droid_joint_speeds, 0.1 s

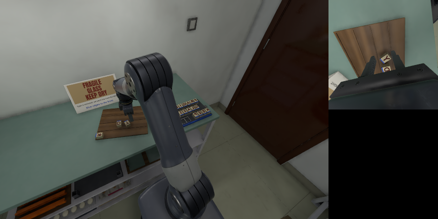R joints -9 40 79 0 60 -70, 545 73 935, 0 0 -100, -98 20 -1, 46. Torso joints 496. Base. Head -26 47. Camera 13 118 1522, 61 -31 -73, -45 -90 0

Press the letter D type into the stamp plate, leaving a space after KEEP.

[-0.34, 0.29, -0.42, 0.00, 0.13, 0.40, 0.58, 0.000, 0.000, 0.000, 0.00, 0.00, 0.00]
